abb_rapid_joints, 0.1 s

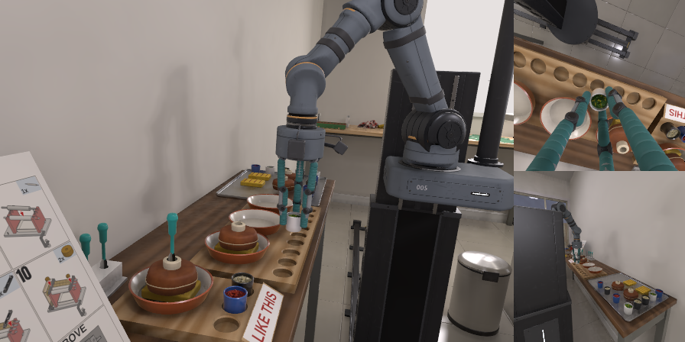R joints 11 51 22 119 -13 47 -46, 359 -306 78, -1 0 -100, 46 89 0, 36. Torso joints 748. Base. Camera 1154 -192 359, -94 -24 -22, -26 96 5
MoveAbsJ [10.7,51.5,21.6,118.7,-12.7,46.7,-46.4], vmax, fine, tool0;
g_MoveTo 35.7;
Set_torso [748.4];
Set_base [0.0,0.0,0.0];

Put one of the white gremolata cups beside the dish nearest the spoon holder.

MoveAbsJ [8.9,45.9,26.1,110.6,-12.9,50.3,-40.6], vmax, fine, tool0;
g_MoveTo 33.4;
